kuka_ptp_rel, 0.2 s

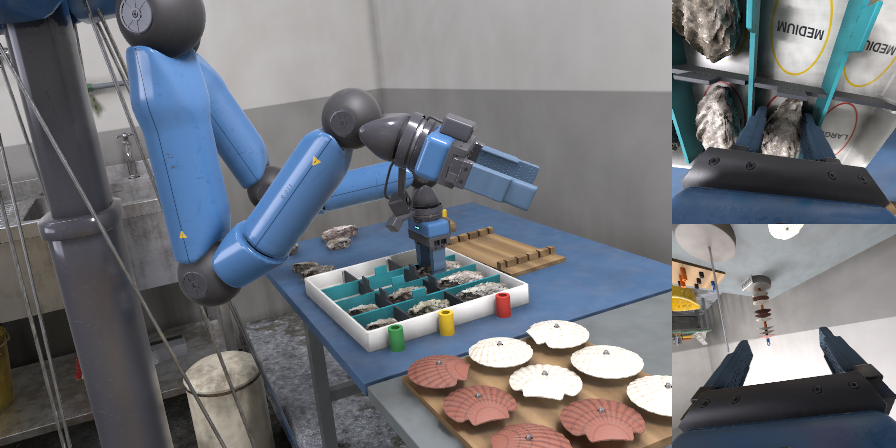R joints 32 -6 142 1 -72 0, 459 -452 327, 77 -47 -43, 52 85 0, 94. L joints -16 18 79 0 -97 24, 528 87 25, 0 0 -100, -14 99 0, 47. Torso joints 697. Base. Camera 104 -1099 501, 18 95 -26, 97 -22 -13

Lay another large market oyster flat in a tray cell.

L: GRIP(62.5)
